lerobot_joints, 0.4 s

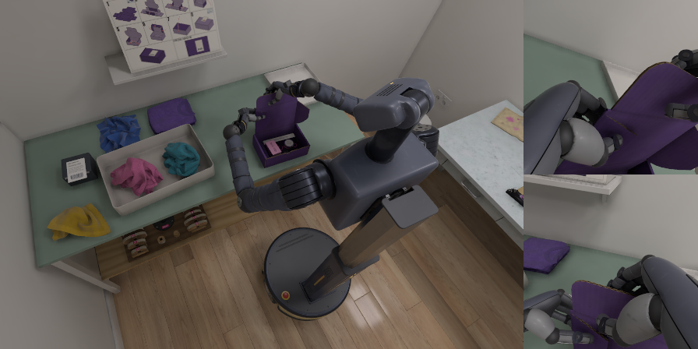R joints 56 19 -57 96 31 -63 74, 620 47 1077, 11 54 -83, 99 -2 12, 19, tips 15 31 124, 21 65 125, 4 65 125, -12 65 121, -27 68 109. L joints 24 16 -13 82 75 -53 24, 615 74 996, -5 -94 -34, -100 3 8, 3, tips 15 -39 123, 21 -56 125, 3 -57 124, -12 -57 121, -27 -58 109. Torso joints 792. Base. Camera -228 527 2001, 46 -27 -85, -41 -91 6
{"right_j1.pos": 55.8, "right_j2.pos": 19.3, "right_j3.pos": -57.2, "right_j4.pos": 95.7, "right_j5.pos": 31.5, "right_j6.pos": -63.1, "right_j7.pos": 73.6, "right_grip.pos": 19, "right_thumb_x.pos": 15.2, "right_thumb_y.pos": 31.4, "right_thumb_z.pos": 123.6, "right_index_x.pos": 21.0, "right_index_y.pos": 64.9, "right_index_z.pos": 124.7, "right_middle_x.pos": 4.1, "right_middle_y.pos": 64.9, "right_middle_z.pos": 125.1, "right_ring_x.pos": -12.2, "right_ring_y.pos": 65.0, "right_ring_z.pos": 121.4, "right_little_x.pos": -27.3, "right_little_y.pos": 67.6, "right_little_z.pos": 108.9, "left_j1.pos": 23.9, "left_j2.pos": 15.9, "left_j3.pos": -12.5, "left_j4.pos": 81.9, "left_j5.pos": 75.3, "left_j6.pos": -53.4, "left_j7.pos": 23.6, "left_grip.pos": 3, "left_thumb_x.pos": 14.7, "left_thumb_y.pos": -39.0, "left_thumb_z.pos": 123.2, "left_index_x.pos": 20.8, "left_index_y.pos": -56.4, "left_index_z.pos": 125.3, "left_middle_x.pos": 3.3, "left_middle_y.pos": -56.7, "left_middle_z.pos": 124.2, "left_ring_x.pos": -12.5, "left_ring_y.pos": -57.0, "left_ring_z.pos": 121.1, "left_little_x.pos": -27.4, "left_little_y.pos": -57.7, "left_little_z.pos": 108.8, "t1.pos": 791.9, "forward.pos": 0.0, "left.pos": 0.0, "turn_left.pos": 0.0}

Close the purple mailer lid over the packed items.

{"right_j1.pos": 55.0, "right_j2.pos": 19.4, "right_j3.pos": -57.4, "right_j4.pos": 95.6, "right_j5.pos": 30.8, "right_j6.pos": -62.4, "right_j7.pos": 73.7, "right_grip.pos": 16, "right_thumb_x.pos": 15.1, "right_thumb_y.pos": 29.8, "right_thumb_z.pos": 123.8, "right_index_x.pos": 21.1, "right_index_y.pos": 64.0, "right_index_z.pos": 124.8, "right_middle_x.pos": 4.1, "right_middle_y.pos": 64.3, "right_middle_z.pos": 126.2, "right_ring_x.pos": -12.2, "right_ring_y.pos": 64.6, "right_ring_z.pos": 121.4, "right_little_x.pos": -27.3, "right_little_y.pos": 66.9, "right_little_z.pos": 108.9, "left_j1.pos": 24.0, "left_j2.pos": 15.8, "left_j3.pos": -12.6, "left_j4.pos": 81.8, "left_j5.pos": 75.1, "left_j6.pos": -53.4, "left_j7.pos": 23.8, "left_grip.pos": 1, "left_thumb_x.pos": 18.3, "left_thumb_y.pos": -63.9, "left_thumb_z.pos": 111.3, "left_index_x.pos": 19.6, "left_index_y.pos": -41.4, "left_index_z.pos": 119.0, "left_middle_x.pos": 4.3, "left_middle_y.pos": -46.8, "left_middle_z.pos": 119.2, "left_ring_x.pos": -11.7, "left_ring_y.pos": -53.1, "left_ring_z.pos": 119.4, "left_little_x.pos": -27.4, "left_little_y.pos": -57.7, "left_little_z.pos": 108.8, "t1.pos": 791.9, "forward.pos": 0.0, "left.pos": 0.0, "turn_left.pos": 0.0}
